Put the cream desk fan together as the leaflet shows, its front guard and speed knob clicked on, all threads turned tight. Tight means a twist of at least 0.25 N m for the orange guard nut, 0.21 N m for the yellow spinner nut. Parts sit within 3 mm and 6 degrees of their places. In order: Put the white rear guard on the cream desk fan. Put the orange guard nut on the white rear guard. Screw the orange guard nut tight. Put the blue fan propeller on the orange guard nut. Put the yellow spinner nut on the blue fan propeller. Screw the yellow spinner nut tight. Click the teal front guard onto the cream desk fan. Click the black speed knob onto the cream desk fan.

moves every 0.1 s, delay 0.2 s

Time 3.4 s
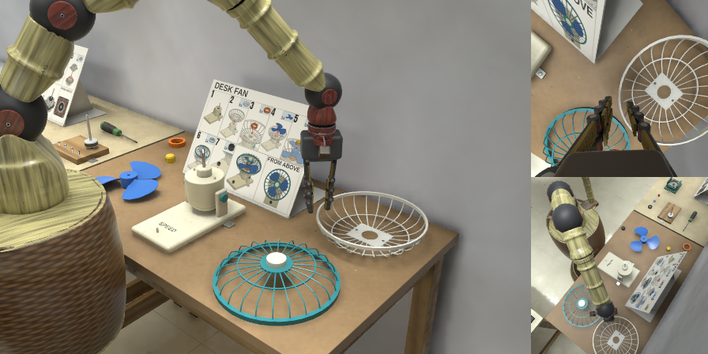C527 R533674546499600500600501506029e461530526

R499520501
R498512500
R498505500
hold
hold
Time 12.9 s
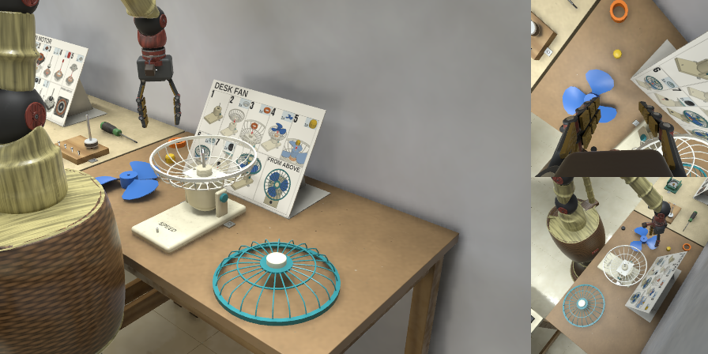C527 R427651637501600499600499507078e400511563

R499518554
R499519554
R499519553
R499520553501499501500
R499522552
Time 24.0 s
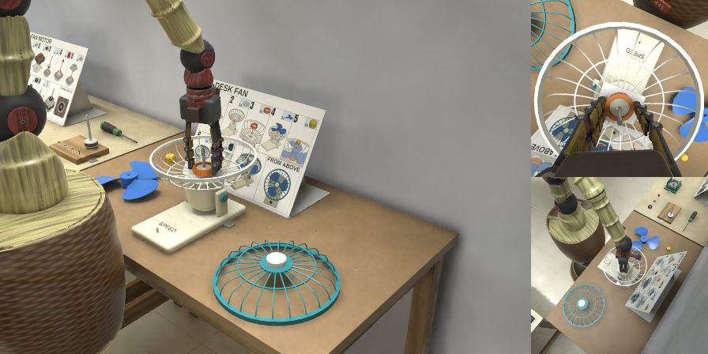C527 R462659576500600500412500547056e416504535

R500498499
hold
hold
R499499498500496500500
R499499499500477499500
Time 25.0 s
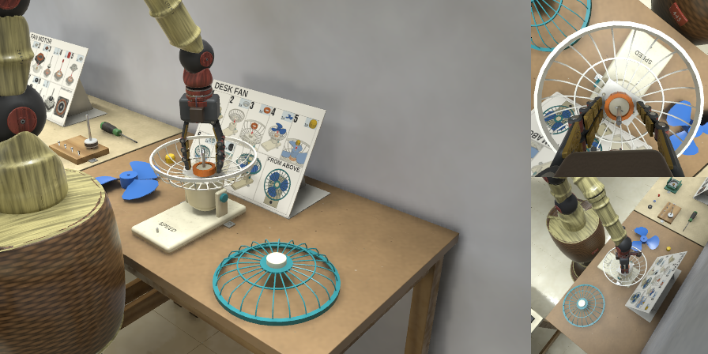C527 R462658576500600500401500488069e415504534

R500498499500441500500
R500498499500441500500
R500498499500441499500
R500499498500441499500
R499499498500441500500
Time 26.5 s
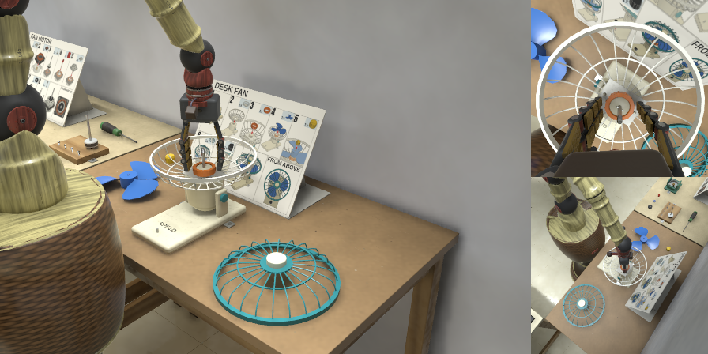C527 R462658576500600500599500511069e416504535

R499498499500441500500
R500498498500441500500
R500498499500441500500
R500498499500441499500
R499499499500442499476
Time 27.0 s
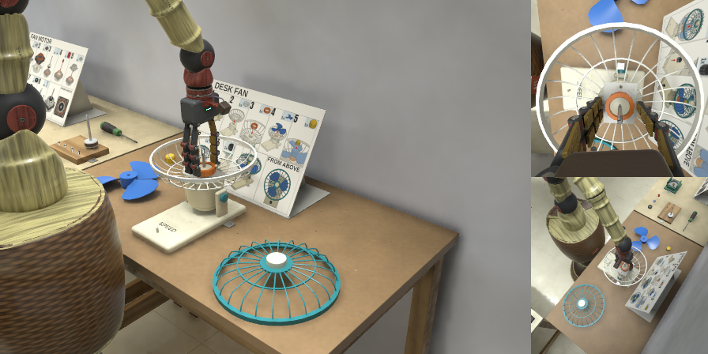C527 R462658576500600500540500591069e416504535

R499499498500444500500
R500498498500450500500
R500498499500468500500
hold
hold
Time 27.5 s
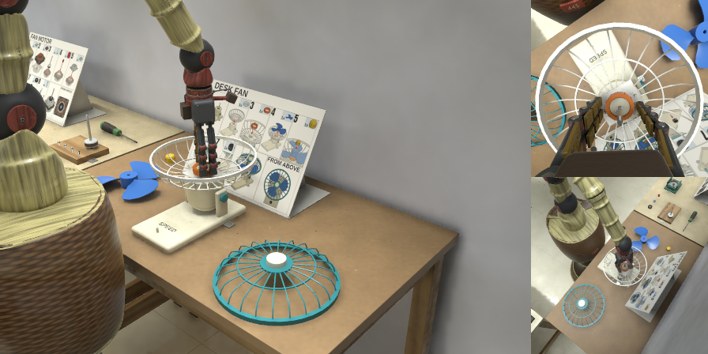C527 R462658576500600500455500590067e415504535

hold
hold
hold
R500499498500523500500
R500499498501546500500
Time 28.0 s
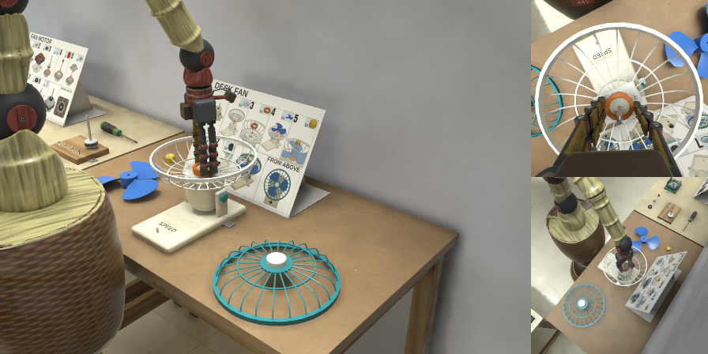C527 R462658576500600500454500589056e415504535

R500499498501558500500
R500499498500558500500
R500499498501558500500
R500499498501559500500
R500499498501559500500
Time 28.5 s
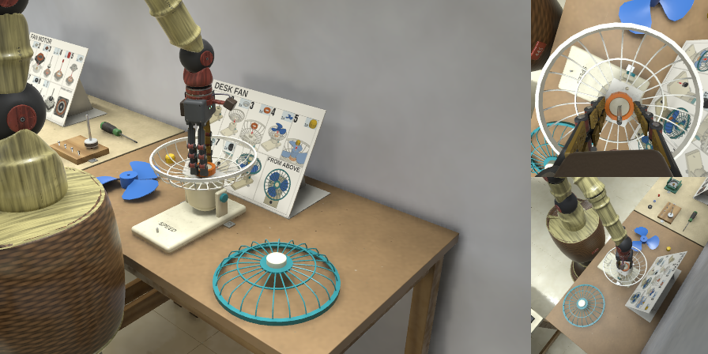C527 R462658576500600500552500585056e415504535

R500499498501559500500
R500499498501558500500
R500499498501558500500
R499499498500558500500
R499499498500559500500
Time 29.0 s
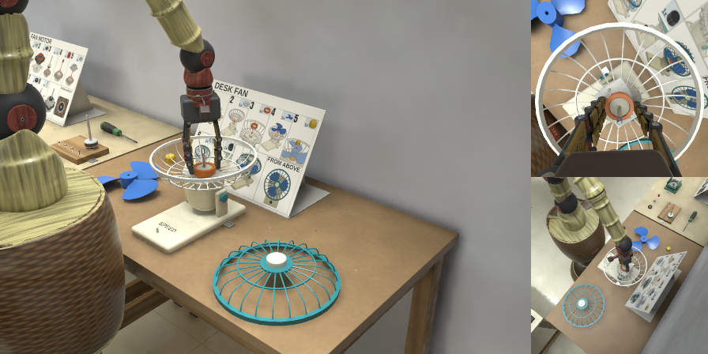C527 R462658576500600500600500509056e416504535

R499499498500559500500
R499499498500559500500
R499499498500558500500
R499499498501558500500
R499499498501559500500
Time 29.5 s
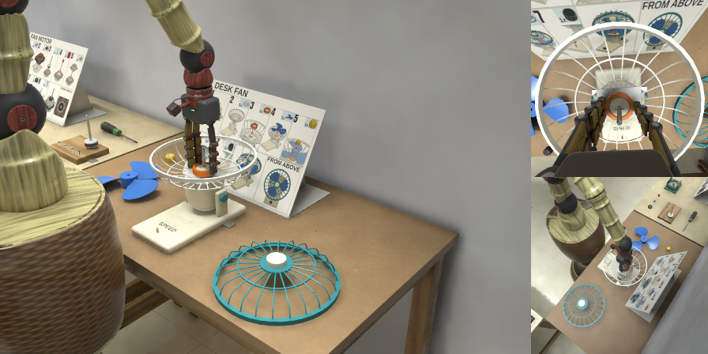C527 R462658576500600500558500419056e416504535

R499499498501559500500
R499499498501558501500
R499499498501558501500
R499499498501559500500
R499499499501559500500
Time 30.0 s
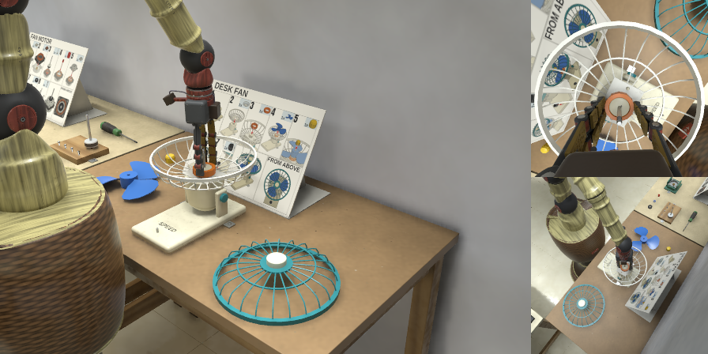C527 R462659576500600500460500408056e416504535

R499499499501558500500
R499499499501558500500
R499499499500559500500
R499499499500559500500
R500499499500559500500
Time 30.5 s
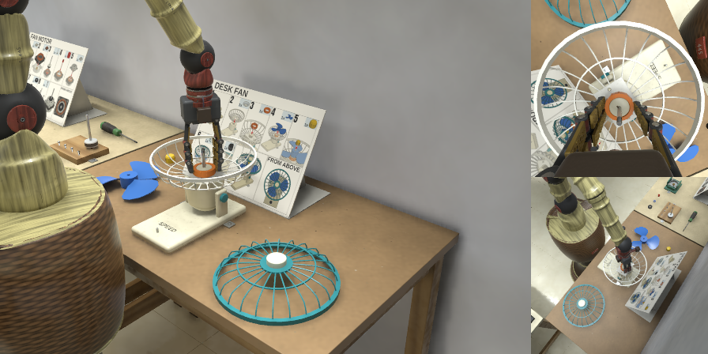C527 R462659576500600500400500498056e416504535

R500499499500555500513
R500499499500535500500
R500499499500514500500
hold
hold
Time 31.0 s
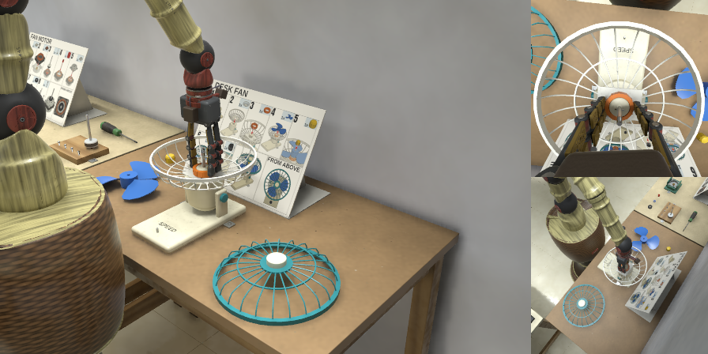C527 R462659576500600500418500557059e416504535

hold
R499498498501496500500
R499498498501477500500
R500498498500455499500
R500498499500443499500
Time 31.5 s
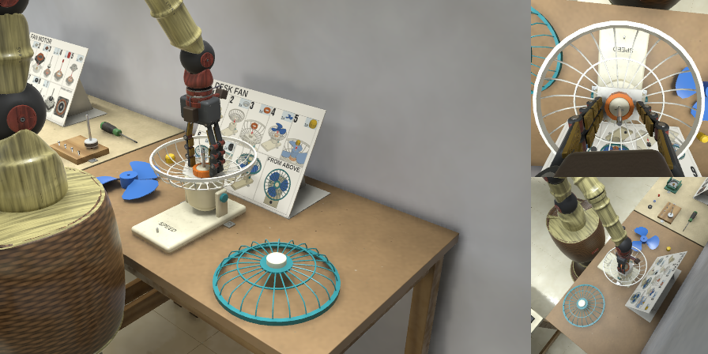C527 R462659576500600500408500539069e416504535

R500498499500441500500
R500499499500441500500
R500499499500441500500
R500499498500441500500
R500498498500441500500
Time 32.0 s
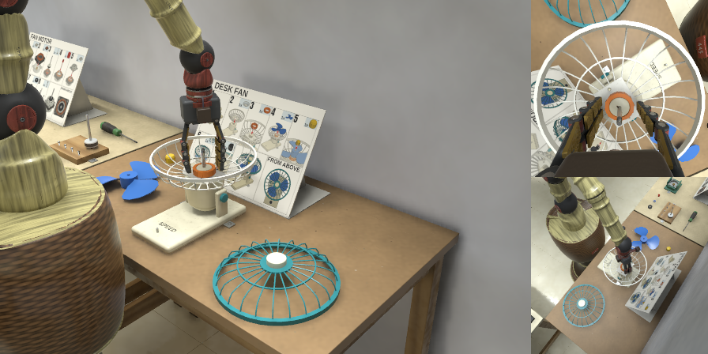C527 R462659576500600500414500449069e416504535

R500498498500441499500
R499498499500441499500
R499498499500441500500
R500498499500441500500
R501499499500441500500
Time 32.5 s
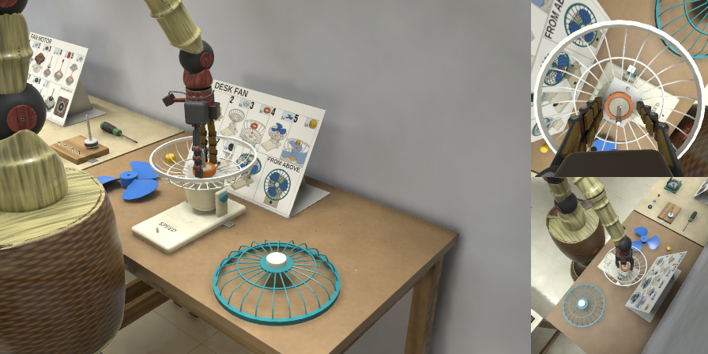C527 R462659576500600500501500400069e416504535

R500499498500441499500
R500499498500442499500
R499498499500441500500
R500498499500441500500
R500498499500441499500
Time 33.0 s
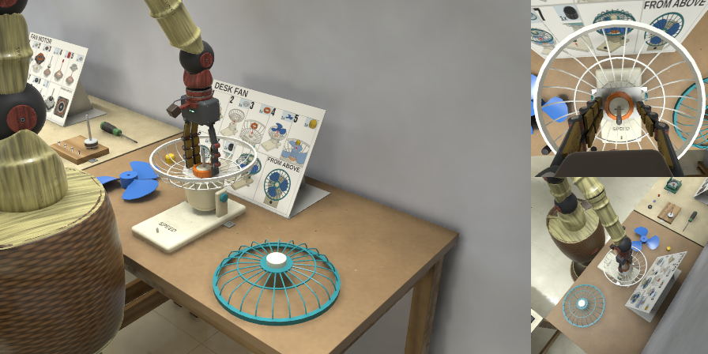C527 R462659576500600500587500451069e416504535

R500499498500441499500
R499499499500441500500
R500498499500441500500
R500498499500441499500
R500498498500441499500
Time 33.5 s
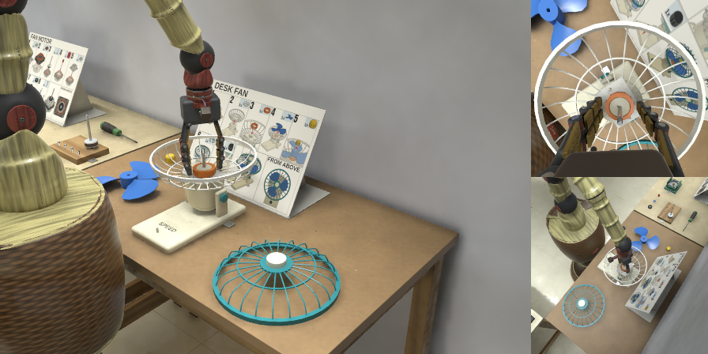C527 R462659576500600500586500551069e416505535

R499499498500444500476
R499499499500457500500
R500499499500471500500
R500498499500486500500
R500498499500495500500
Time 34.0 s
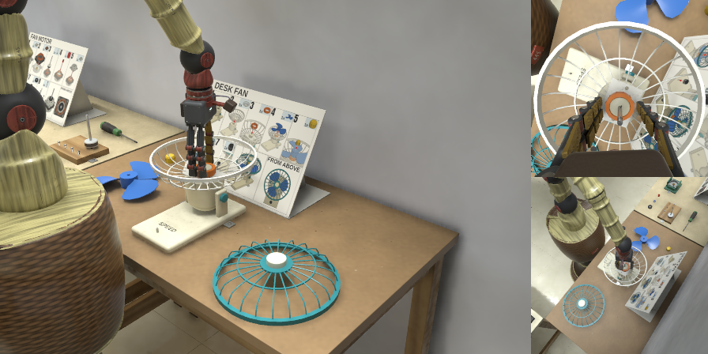C527 R462659576500600500520500598069e416505535

hold
hold
hold
hold
R499499498500522500500
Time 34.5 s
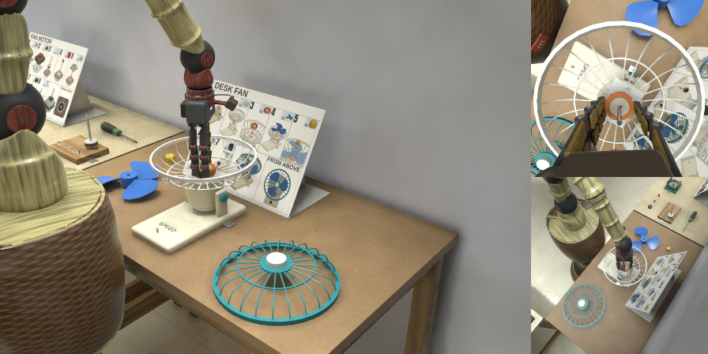C527 R462659576500600500516500599056e416505535

R499499498500544500500
R499499498500556500500
R499499499500556500500
R499499499501556500500
R499499499501556500500
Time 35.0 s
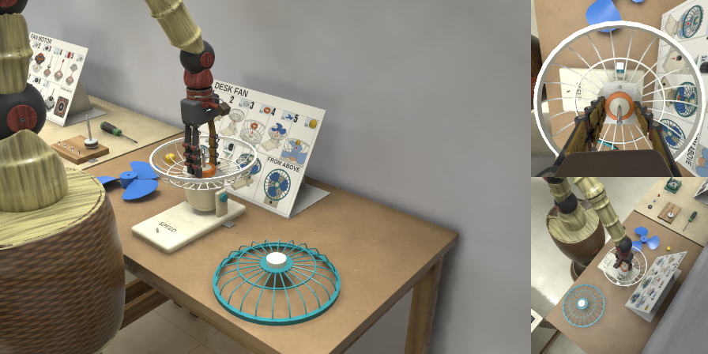C527 R462659576500600500581500559056e416505535

R499499499501556500500
R500499499501556500500
R500499499501556500500
R500499499501556500500
R500499499501556500500
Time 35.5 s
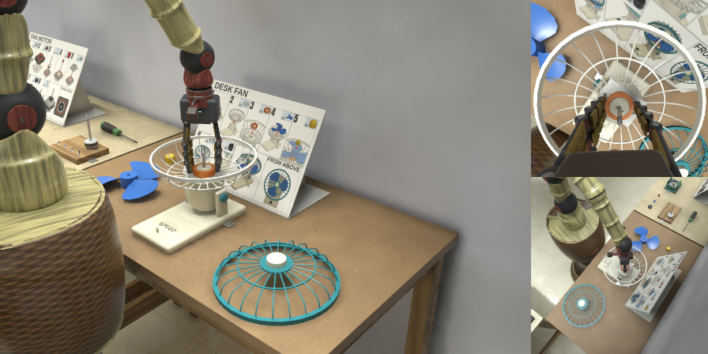C527 R462659576500600500593500464056e416505535

R500499499501556500500
R500499498501556500500
R500499498501556500500
R500499498501556500500
R500499498501556500500
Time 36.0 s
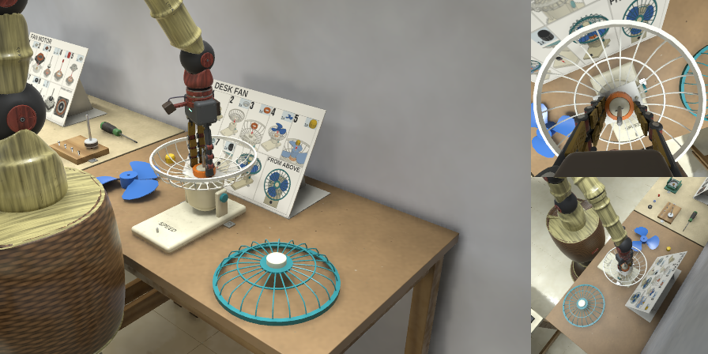C527 R462659576500600499531500405056e416505535

R500499498501556500500
R500499498501556500500
R500499498501556500500
R500499498501556500500
R500499498501556500500
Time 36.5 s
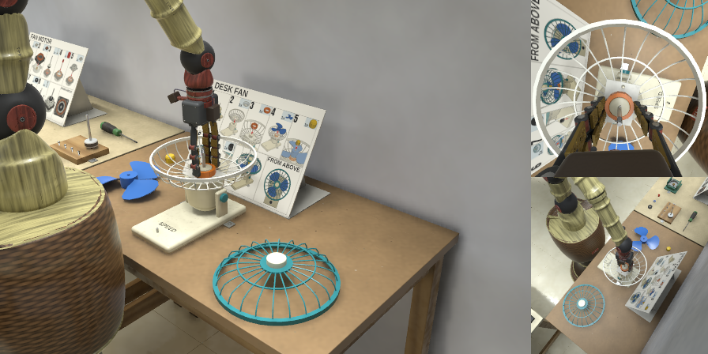C527 R462659576500600500437499422056e416505535

R500499498500556499500
R500499498500556499500
R499499498500553500500
R499499498500534500500
R499499498500514500500
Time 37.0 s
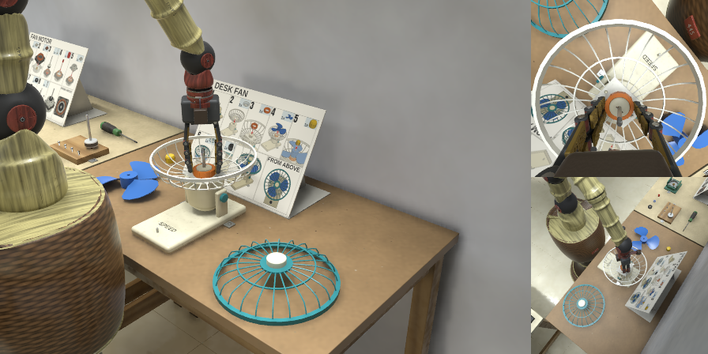C527 R462659576500600500400500508056e416505535

R499499498500505500500
hold
R500499499500504500513
hold
hold
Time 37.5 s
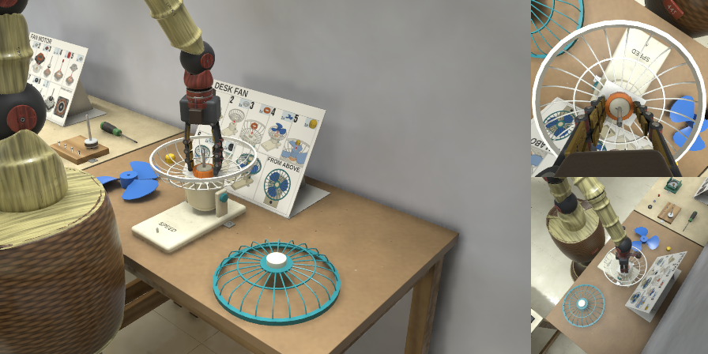C527 R462659576500600500402500518056e416505535

hold
R500498499
hold
hold
hold
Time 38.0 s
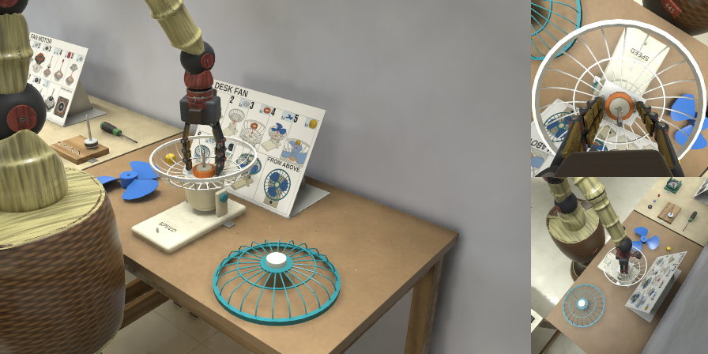C527 R462659576500600500402500521069e416505535

hold
R500488499
R499476498
R499460498
R498452498500499500497
R496449503500497500500
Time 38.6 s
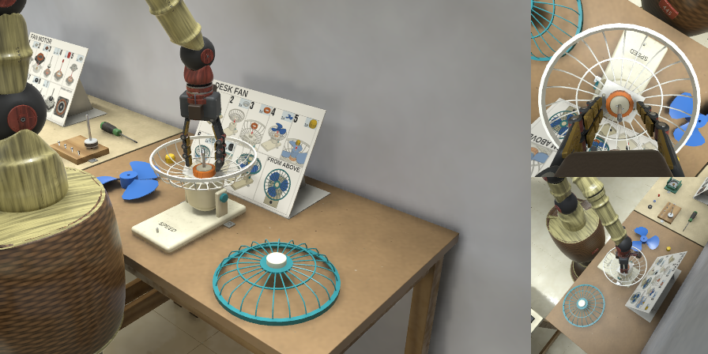C527 R462653576500600500402500521069e411501531

R489457507500494500500
R476471516500491500500
R463484525500488501500
R455496530499486501500
R453504532500484501500
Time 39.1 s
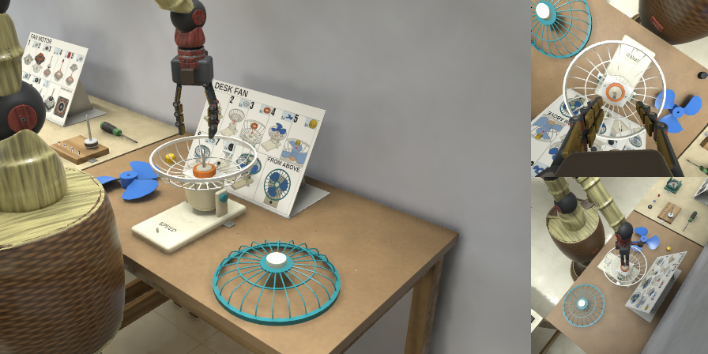C527 R455634581501600501401501512066e399494524

R453511532500483501500
R454514531501482501500
R454517530501481501500
R454519530501481501500
R456523530501481501500
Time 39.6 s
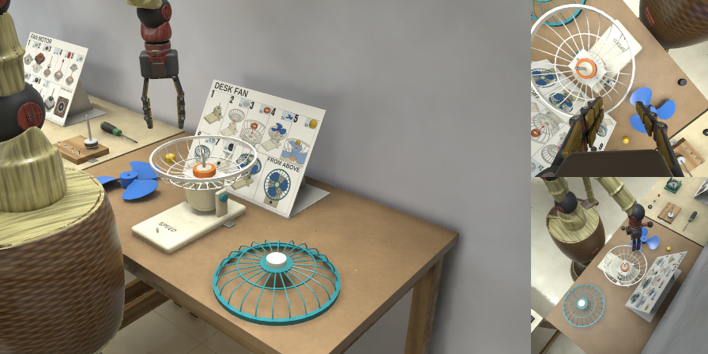C527 R432638597501600499402501483066e394496532

R457527529501481501500
R460532527501482501500
R464536524501483501500
R470542519501484501500
R476544515501486501500
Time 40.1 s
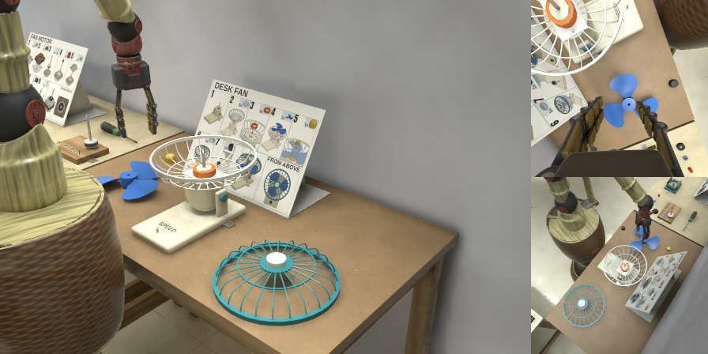C527 R411652612501600499412501452066e391503549

R484541510501489501500
R491535505501492501500
R497524501502494501500
R499515499
R500506499501499500500
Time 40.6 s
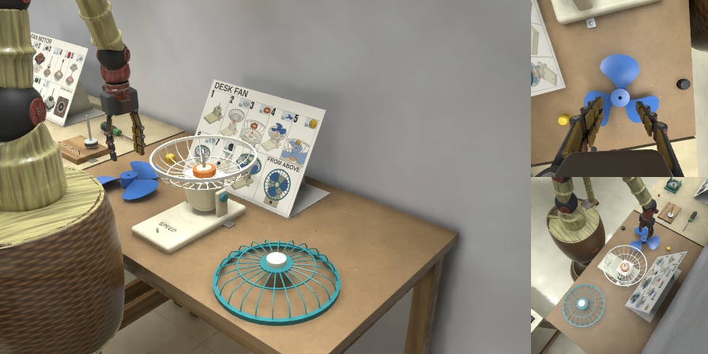C527 R402672619501600499424500435066e391514564

hold
R499499499
hold
R500500498
R501506497
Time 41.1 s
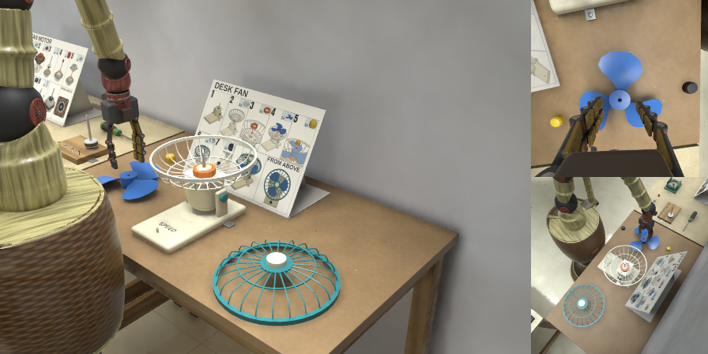C527 R401675619500600500425500434066e391515565

R502513497500499500500
R501519497
R501520498500499500472
R500515498
R500509498501500500500
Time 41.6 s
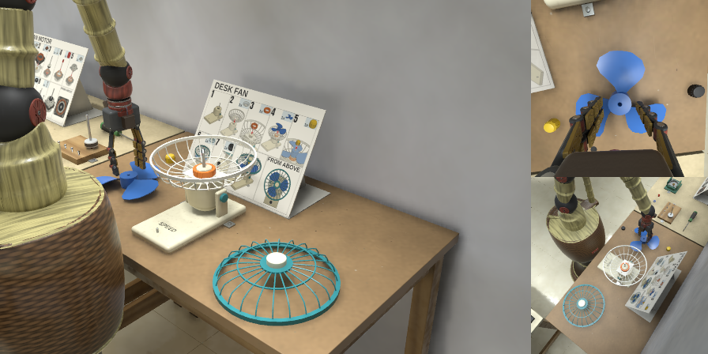C527 R402682618500600499426500433066e392520569

hold
R500500498
hold
hold
hold
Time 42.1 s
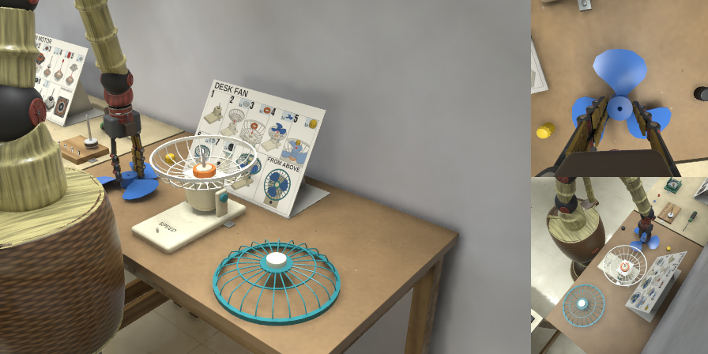C527 R402685618500600500426500433050e393522571

R500488499500499500500
R500476499500497500500
R501458498500493500500
R501448495500489500500
R504440496500485500500
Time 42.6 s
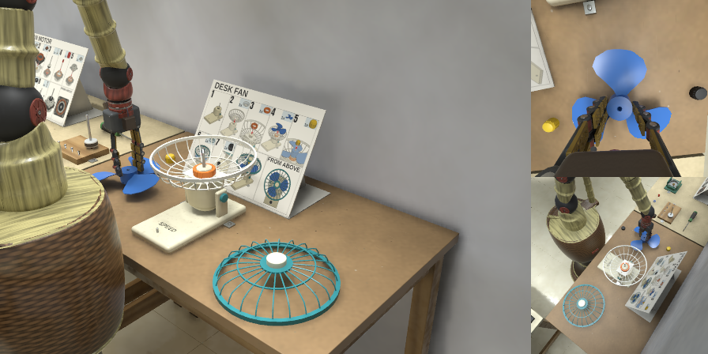C527 R402677618500600500429500430050e392516565

R506440494499483500500
R510440493499482500500
R512442491499481500500
R515444489499480500500
R518447486499479500500
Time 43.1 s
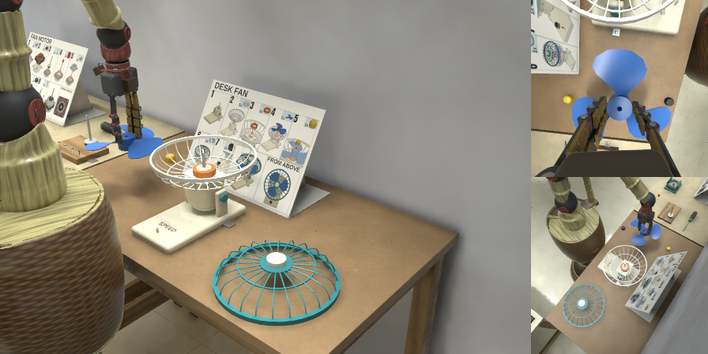C527 R406648615500600501453501412050e389501545

R522451484500479500500
R526455481500480500500
R530460478499480500500
R533464477499479499500
R536469475499479499500
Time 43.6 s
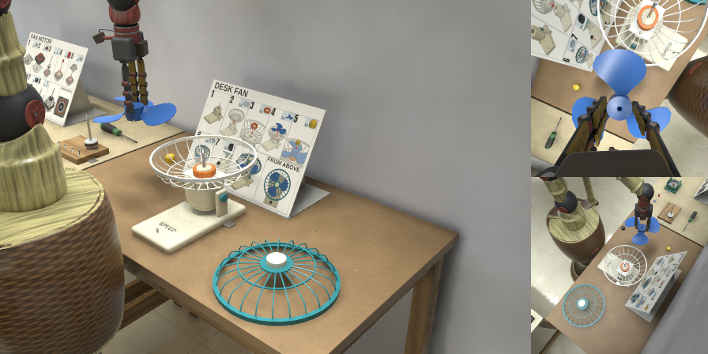C527 R418624607499600501487501401050e388492526

R539474472499480499500
R542479470499480499500
R544483469499480499500
R546487467500479499500
R548493466500480499500
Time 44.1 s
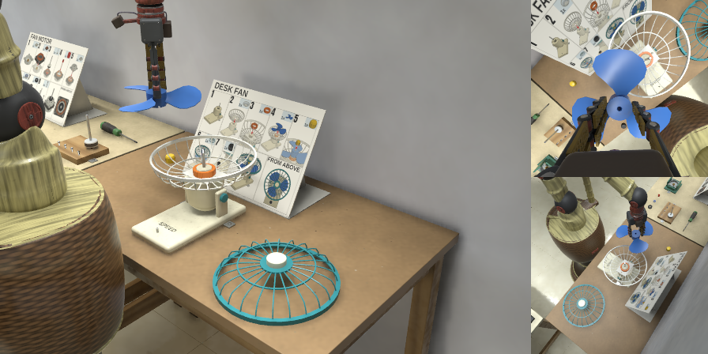C527 R437613593499600501523501403050e389490517

R547504466499481499500
R544515469499483498500
R535529476499484498500
R524537483499487499500
R512536490499490499500
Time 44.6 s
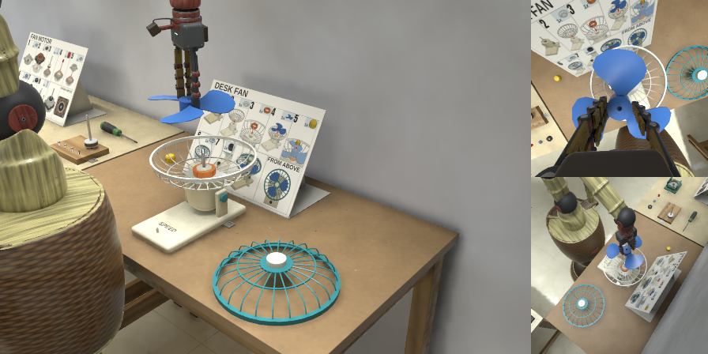C527 R459617579499600501552502415050e395491518

R504530495500494499500
R500520497
R499513497
R500507499
R500505499
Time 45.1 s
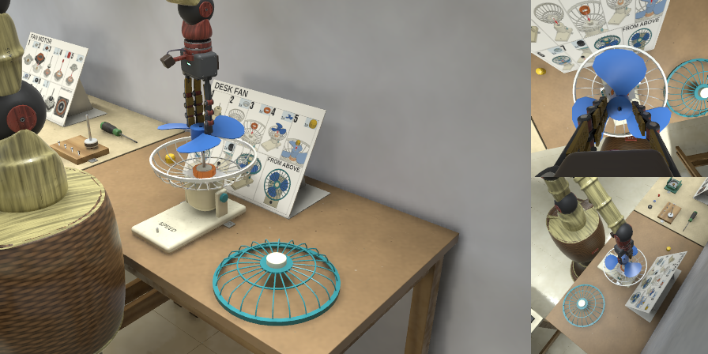C527 R462631576499600500560501420050e402494523

hold
hold
R500498498
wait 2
R500501499
R501503499
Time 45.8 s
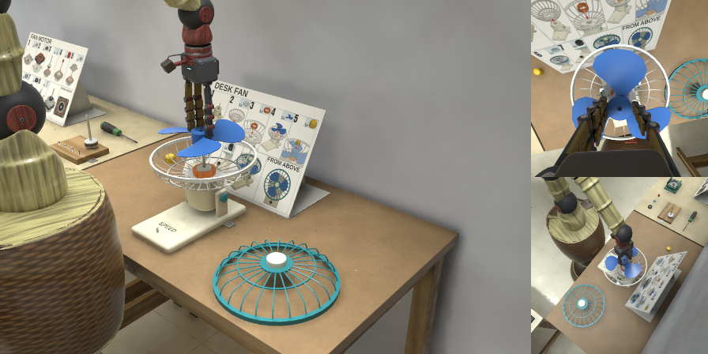C527 R463633576499600500560501420050e403495523

R501504499501497501500
R500504499501495501500
R500504498500499500500
R499503498500505500500
R499503498500509500500
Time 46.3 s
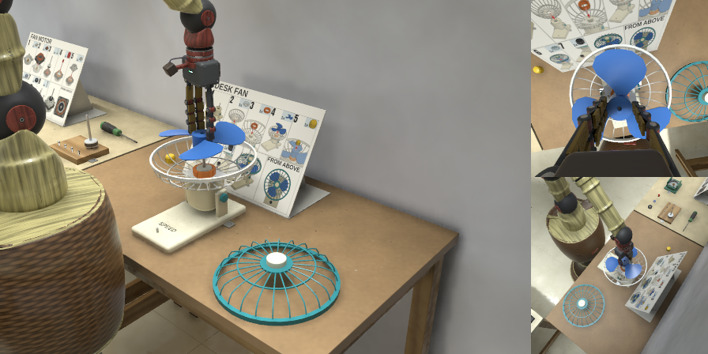C527 R463636576498600501563502422050e405496525

R500503498500509500500
R500502498500506500500
hold
hold
hold
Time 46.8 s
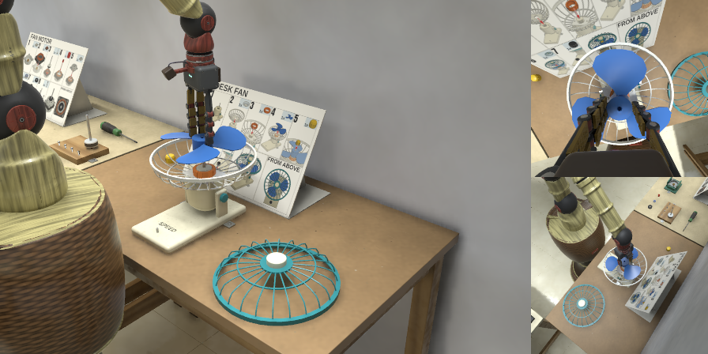C527 R463638576499600501554502416050e406497525

R500504499500496500500
R500511499500493500500
R500516499500494500500
R500516499
R499513498
R499509498
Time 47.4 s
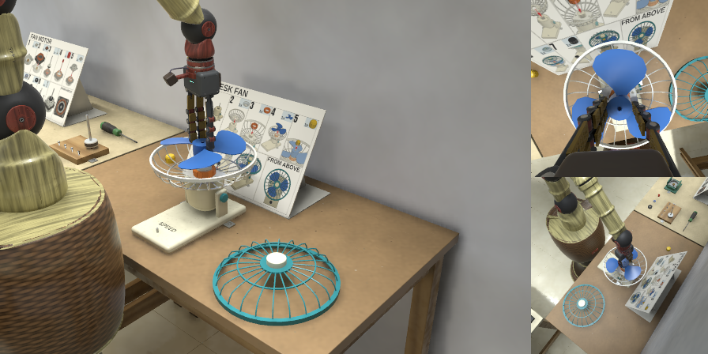C527 R463643577498600501559502420050e409499528

R499507498
R500507498
R500505498
hold
hold
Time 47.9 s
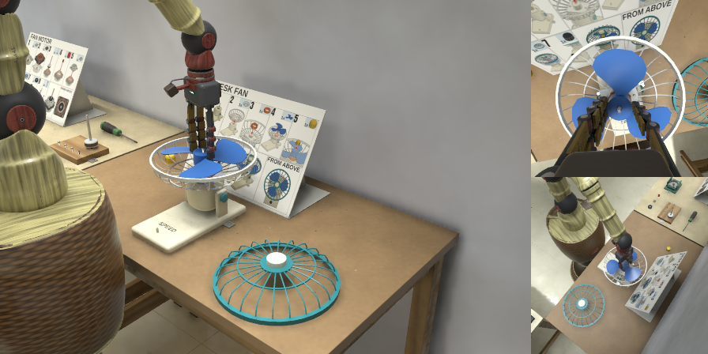C527 R463649576498600501559502420050e411500530

R500500498500500500512
hold
hold
hold
hold
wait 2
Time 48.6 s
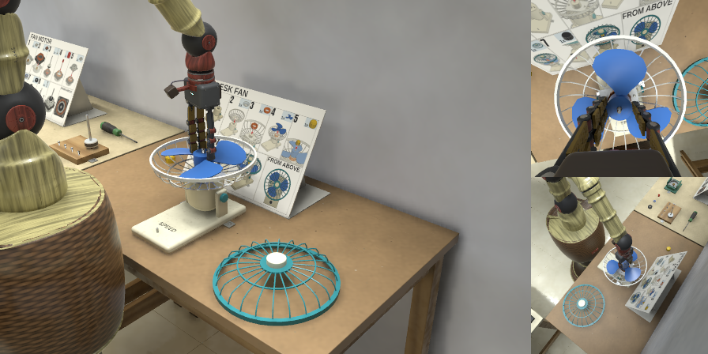C527 R463649576498600501559502420055e411501530

hold
hold
hold
R500489499
R499478499500500500486
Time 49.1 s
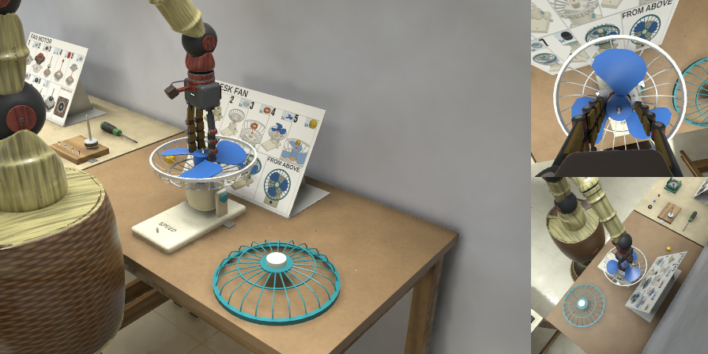C527 R463649576498600501559501420062e411501530

R498467502500499500500
R495464507500497500500
R491469521500495500500
R484480535500493500500
R480492545500492500500
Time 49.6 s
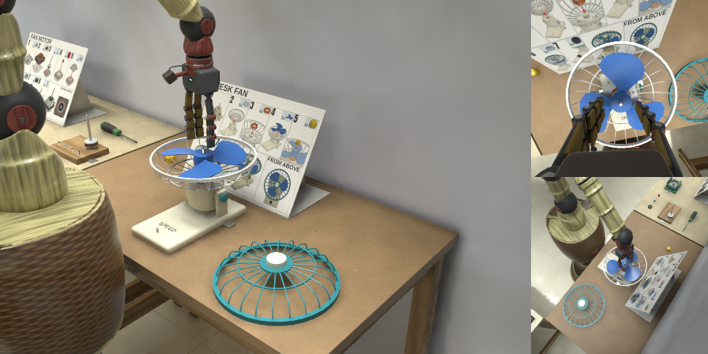C527 R462636579499600501562501421061e404496526

R478500549500490500500
R477505550500489501500
R476508549501489501500
R477510549502489500500
R477512548502488500500
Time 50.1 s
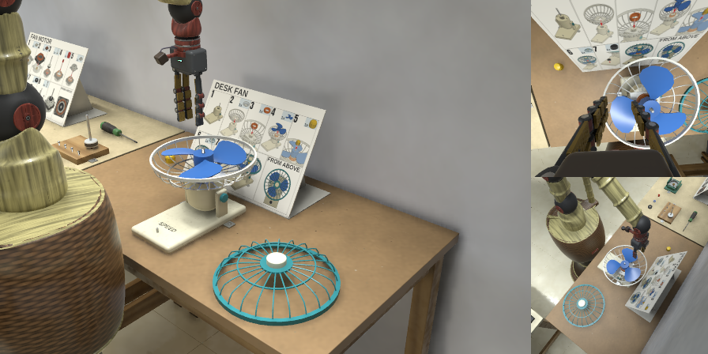C527 R451635602499600499573500432048e404499539

R477514548501487500500
R477516548501487500500
R478518548501487500500
R478519546502488500500
R479522545502488500500
